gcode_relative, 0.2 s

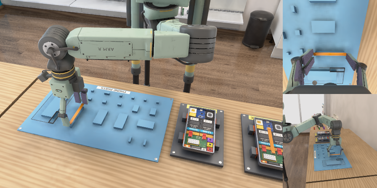R 645 -188 894, 0 0 -100, 100 0 0, 94. Camera 1108 159 1433, -73 -20 -66, -26 97 0

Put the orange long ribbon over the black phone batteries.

G91 G1 X-2.4 Y18.2 Z22.4 A0.0 B0.0 C0.0 S91.7
